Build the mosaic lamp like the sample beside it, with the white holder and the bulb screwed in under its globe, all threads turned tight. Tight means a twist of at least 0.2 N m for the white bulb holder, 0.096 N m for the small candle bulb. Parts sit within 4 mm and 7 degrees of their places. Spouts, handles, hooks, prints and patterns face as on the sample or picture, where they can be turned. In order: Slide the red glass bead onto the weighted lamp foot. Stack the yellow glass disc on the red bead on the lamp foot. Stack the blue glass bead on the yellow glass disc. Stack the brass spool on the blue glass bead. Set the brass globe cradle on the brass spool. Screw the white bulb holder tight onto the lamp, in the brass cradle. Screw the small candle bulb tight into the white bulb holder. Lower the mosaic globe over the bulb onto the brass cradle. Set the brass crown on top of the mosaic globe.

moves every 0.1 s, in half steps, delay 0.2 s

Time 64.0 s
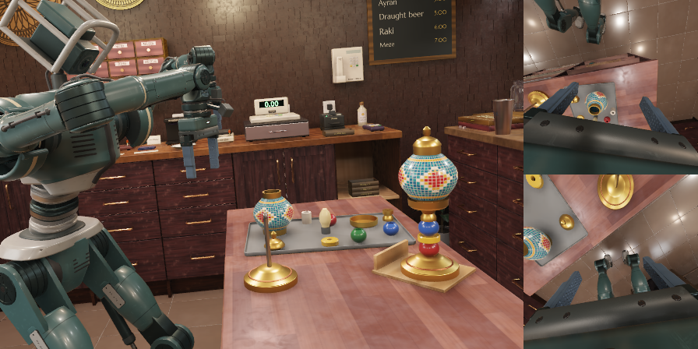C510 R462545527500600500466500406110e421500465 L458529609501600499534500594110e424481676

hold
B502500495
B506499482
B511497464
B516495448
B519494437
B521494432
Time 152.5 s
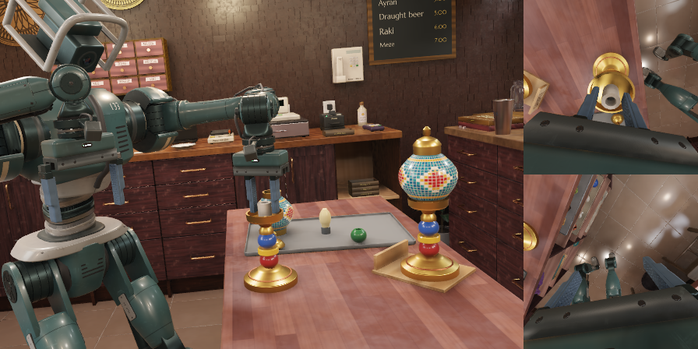C510 R421545450500600500436500423110e353505424 L496565500500600500409500541041e498510575

L500500500500474498500
hold
hold
L500500500500500500477
hold
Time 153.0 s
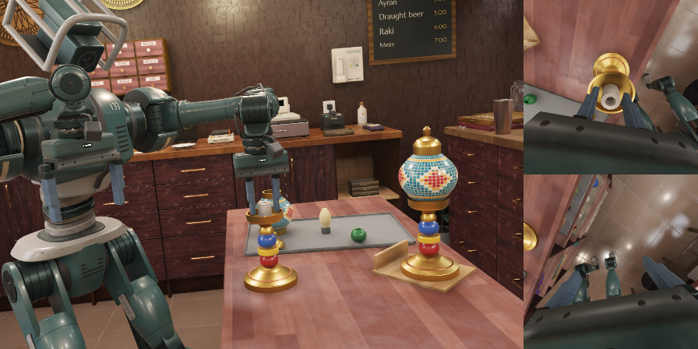C510 R421546450500600500436500423110e353505424 L496565500500600500402500482041e498510575

hold
hold
L500500500500508500500
L500500500500546502500
L500502500500586502500
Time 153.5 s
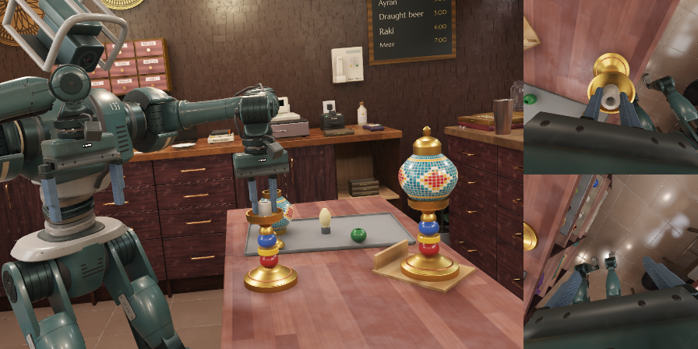C510 R421546450500600500436500423110e353505424 L496565500500600500402500482029e498510575

L500502500500606502500e500496498
L500504500500610502500
L500504500500610502500
L500506500503612504500
L500506500503612504500
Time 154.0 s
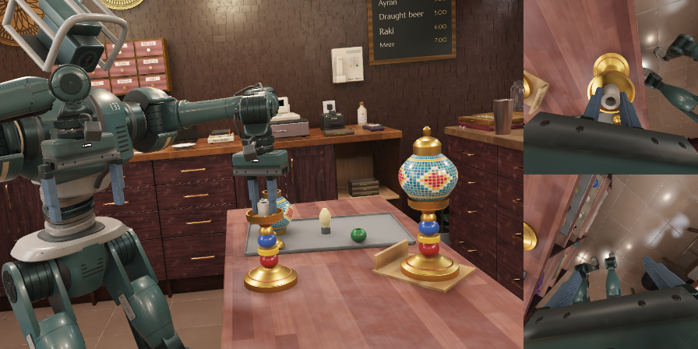C510 R421545450500600500436500423110e353505424 L496565500501600499413501550029e498510576

L500506500503612504500
L500508500503610504500
L500508500502612502500
L500510500502610502500
L500510500504604501500
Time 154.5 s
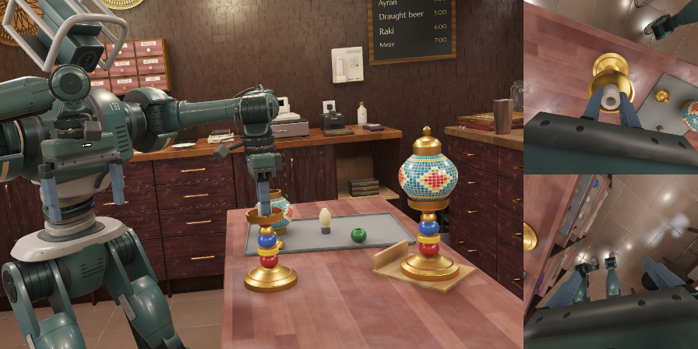C510 R421545451500600500436500423110e353505424 L496565500501600499495501600029e498512576

L500510500504568501500
L500510500502530500500
hold
L500510500502506500500
hold
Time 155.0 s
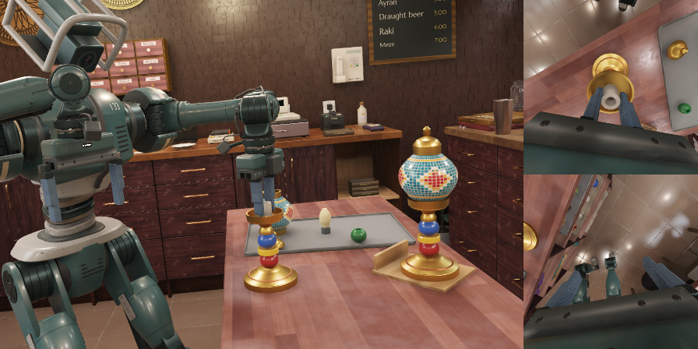C510 R421545451500600500436500423110e353505424 L496565500500600499558501582029e498512576

hold
L500506500502504500525
L500500500
L500490500
L500472502502500500500e498478500
L504458509500490500500
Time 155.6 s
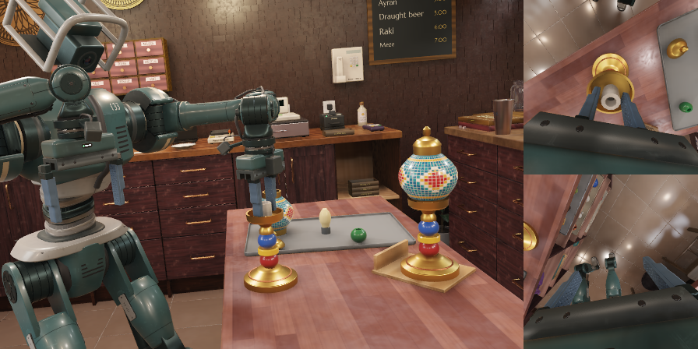C510 R421546450500600500436500423110e353505424 L496565500500600500559500580042e498512576

L512452520500478500500
L526464548500462500500
L539484576500446500500
L548506590500438500500
L550518592500436500500
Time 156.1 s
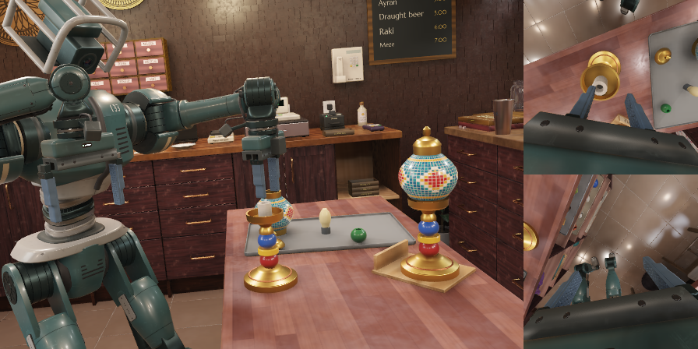C510 R421545450500600500436500423110e353506424 L499556505500600500547500588054e498507580

L549528592500436500500
L546532591500438500500
L546536589502436500500
L548538589502436500500
L545540587500438500500e482510565
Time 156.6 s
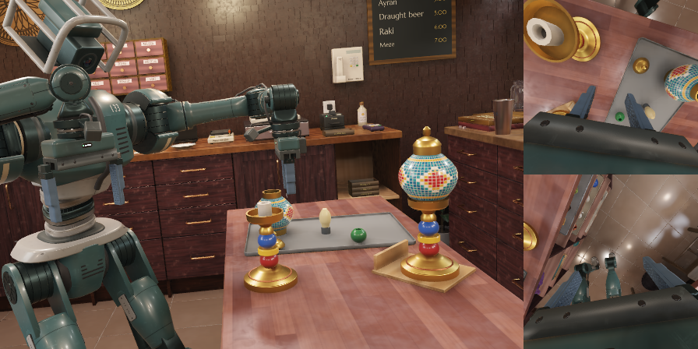C510 R421545450500600500436500423110e353506424 L513562531500600499486501599054e498511603

L545542587500438500500
L545546587500436500500
L545548585500436500500
L545548583502436500500
L542548581502438500500
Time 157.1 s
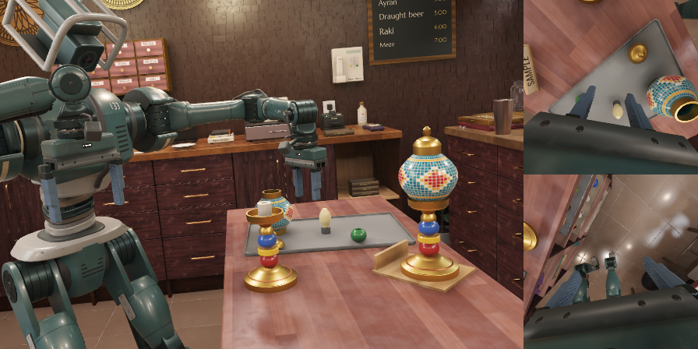C510 R421546450500600500436500423110e353505424 L525573554500600500434500575054e493514620

L539544574500444498500
L535540565500452498500
L526530548500464500500
L518520531500476500500
L509510515502488500500
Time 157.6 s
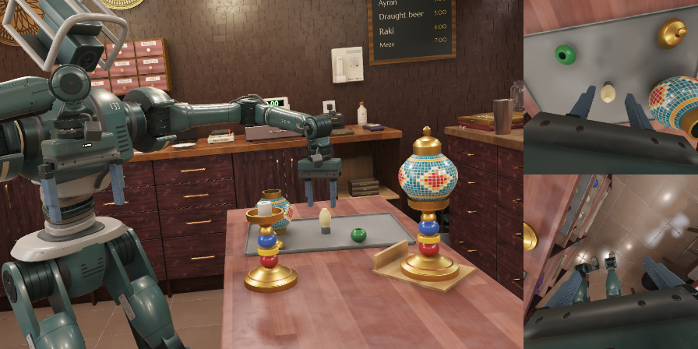C510 R421545450500600500436500423110e353505424 L535584573500600500406500534054e488517629

hold
L500500498500500500500
hold
hold
L498510500
L498524500
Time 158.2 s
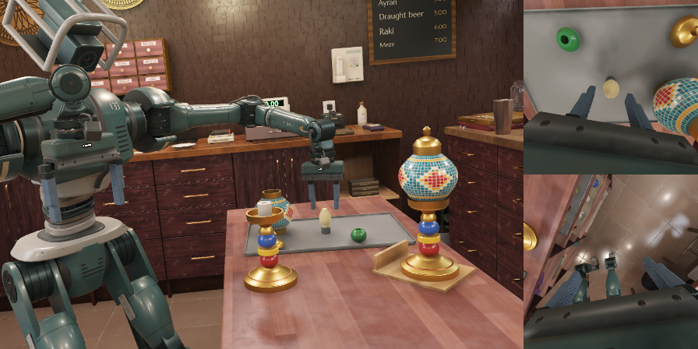C510 R421545450500600500436500423110e353505424 L537586576500600500404500527054e488518630

L498538502
L500542500
L500536500
L500526500
L500514500
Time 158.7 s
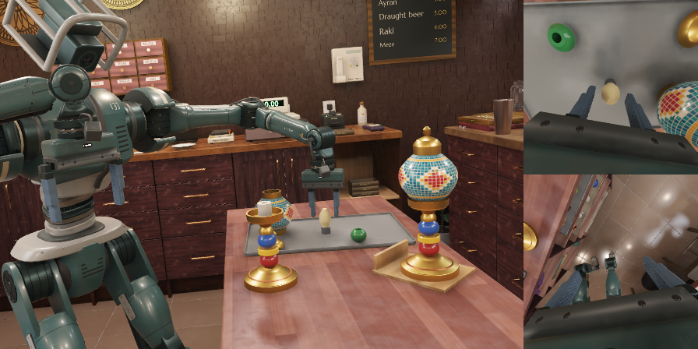C510 R421545450500600500436500423110e353505424 L537592576500600500404500527054e488520630

hold
hold
hold
L500500500500500500474
hold
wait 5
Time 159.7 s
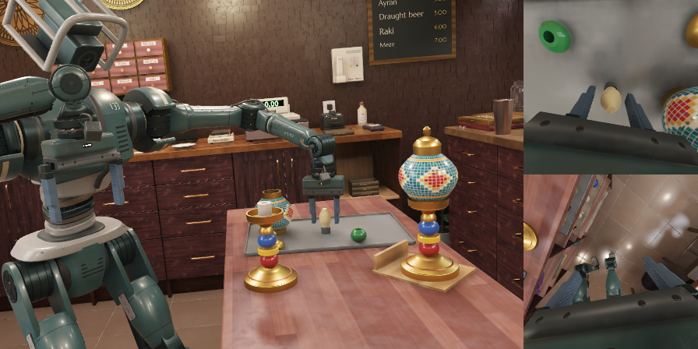C510 R421545450500600500436500423110e353505424 L537596576500600500404500527054e488521629

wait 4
L500500500500500500496
hold
hold
L500492500
L500480500
L497464493500490498500
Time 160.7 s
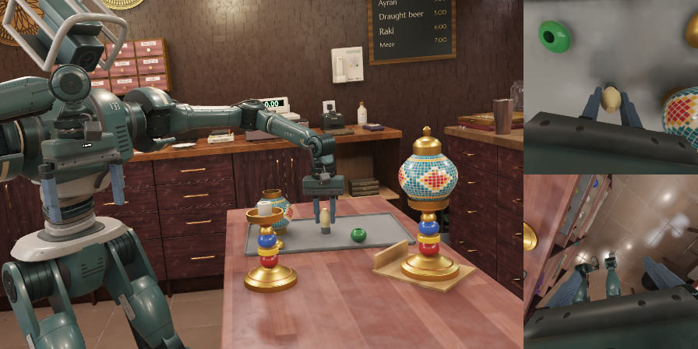C510 R421545450500600500436500423110e353505424 L537596576500600500404500527032e488521629

L488450482500476500500
L480440461500456500500e505482495
L468436441502436500500e511480484
L461436426502424500500
L458438421500418500500
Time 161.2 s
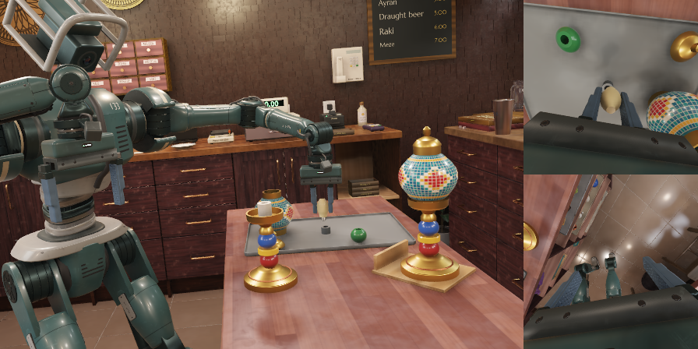C510 R421546450500600500436500423110e353505424 L535586572500600500401500510032e488518629

L455442417500416500500
L455444417500418500500
L455446415500416500500
L455448413500416498500e521476441
L453452413502416498500
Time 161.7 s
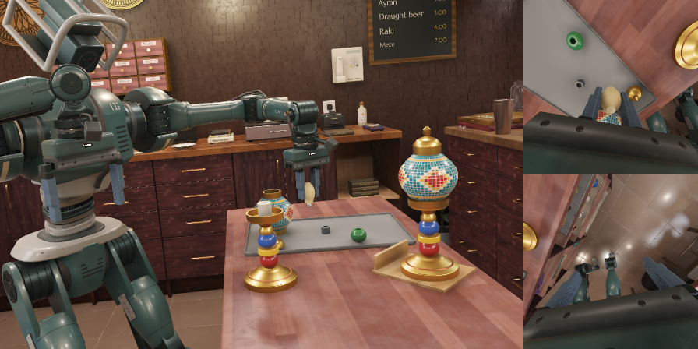C510 R421545450500600500436500423110e353505424 L523571551500600500418500443032e493515620

L453452413502418500500
L454454411500416500500
L454458411500416500500
L452462410500418498500
L451466408500418498500
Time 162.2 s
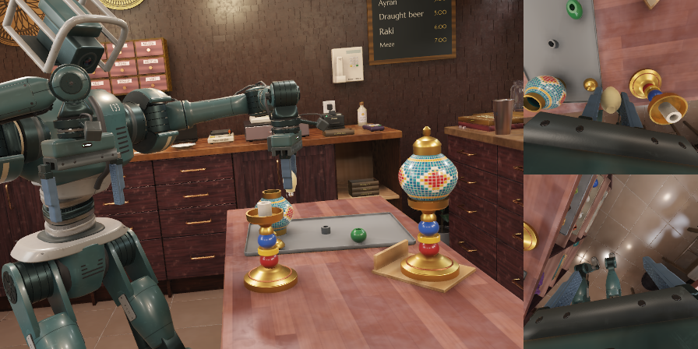C510 R421545450500600500436500423110e353506424 L511558529500600500478500402032e498509602

L452472411498422498500
L456478419498426500500
L464484432500440500500
L474492450500456500500
L484498472500474498500
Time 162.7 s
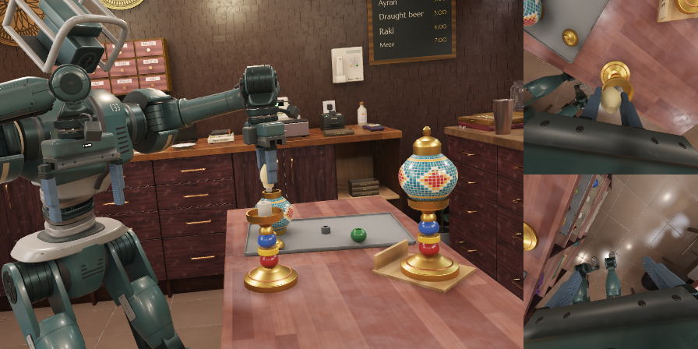C510 R421545450500600500436500423110e353506424 L498549506500600500547500412032e498503581

L494500491
L500500498
hold
hold
hold
hold
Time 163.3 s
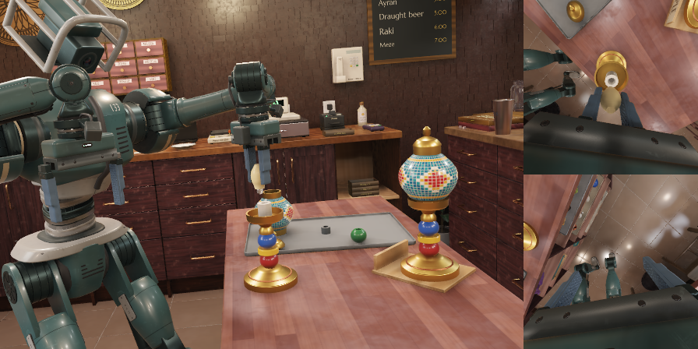C510 R421546450500600500436500423110e353506424 L495548499500600500564500424032e496502573

hold
L505506503
L507510507
L507512507
L505512505
L505512503
L502512502
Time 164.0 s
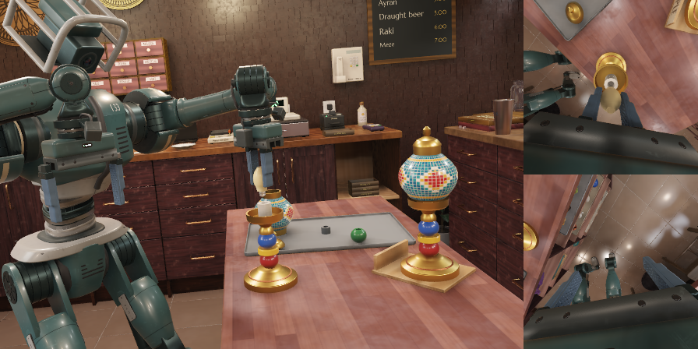C510 R421545450500600500436500423110e353506424 L496550500500600500564500423032e497503574

L500512500e500498502
L500514500
L500512500
L500512500
L500508500
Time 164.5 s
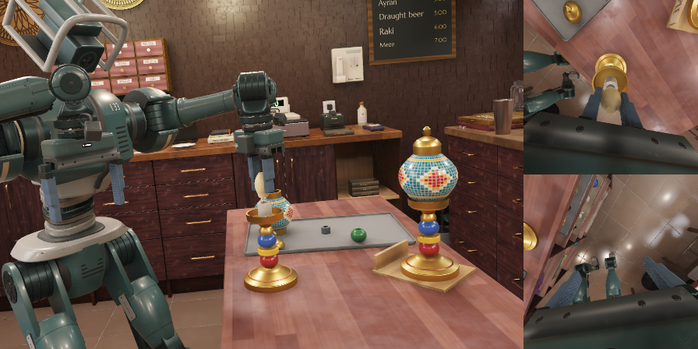C510 R421545450500600500436500423110e353505424 L496553500500600500564500424032e497504575

hold
hold
L500502498500544502500
L500502498500590502500
L500502498500612502500
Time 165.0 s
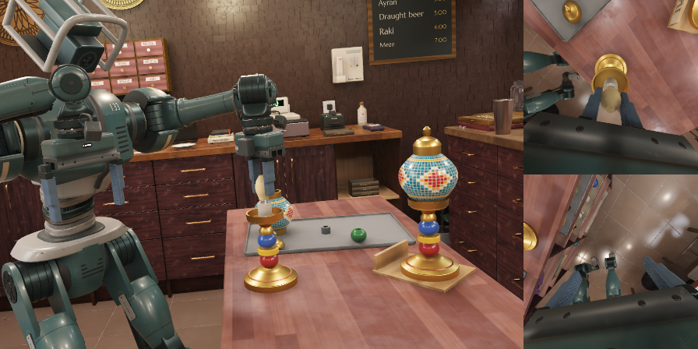C510 R421545450500600500436500423110e353505424 L496555500501600500564500424032e497504575

L500502500500612502500
L500502500500614502500
L500502500500612502500
L500502500500612502500
L500502500502612502500
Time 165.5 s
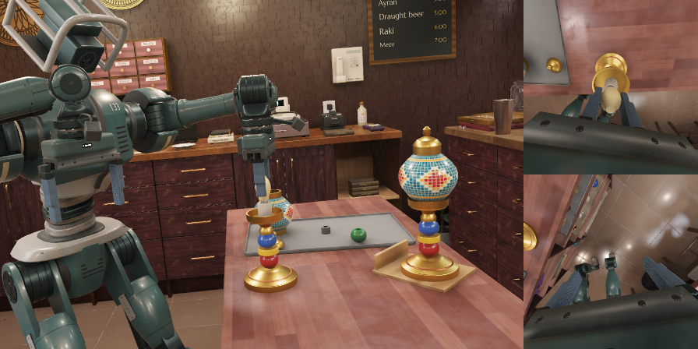C510 R421546450500600500436500423110e353505424 L496555500500600500470500405032e497506575

L500502500500614500500e500498500
L500502500500614500500
L500502500500614500500
L500502500500614502500
L500502500500612502500
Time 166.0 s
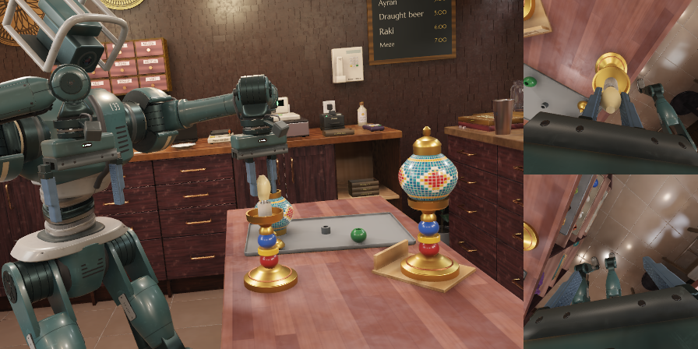C510 R421545450500600500436500423110e353505424 L496555500500600500403500475032e497507575

L500502500500612502500
L500502500500614502500
L500502500502614502500
L500502500502612502500
L500502500502612502500
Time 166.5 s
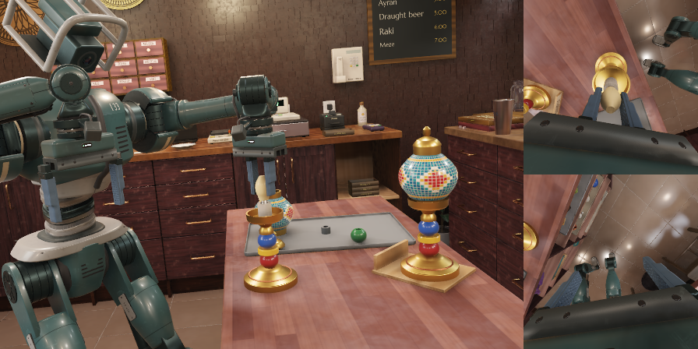C510 R421545450500600500436500423110e353505424 L496555500501600499427501569032e498509575

L500502500502612502500
L500502500502612502500e500500498
L500502500502614502500
L500502500502614502500
L502502500502614502500
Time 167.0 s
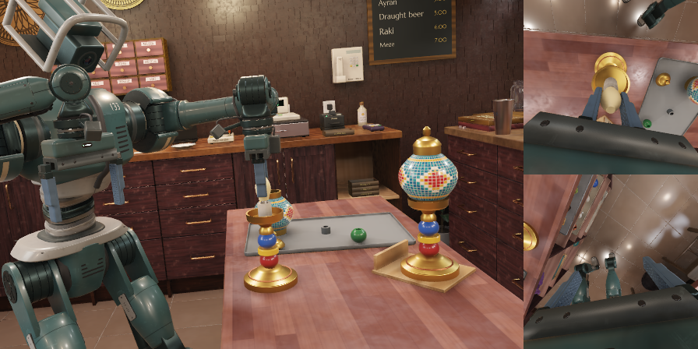C510 R421545450500600500436500423110e353505424 L496555500500600499519501598032e498510575

L502502500502612500500
L502502498502612500500
L500502498500606500500
L500502498500570500500
hold
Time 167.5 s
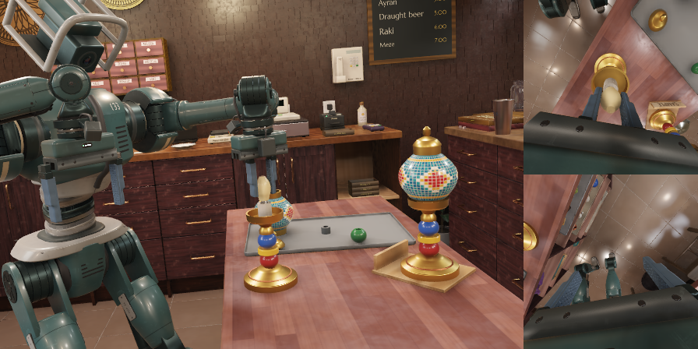C510 R421545451500600500436500423110e353505424 L496555501500600500593500537032e498511575

L500502498500504500500
hold
L500502498500500500515
hold
hold
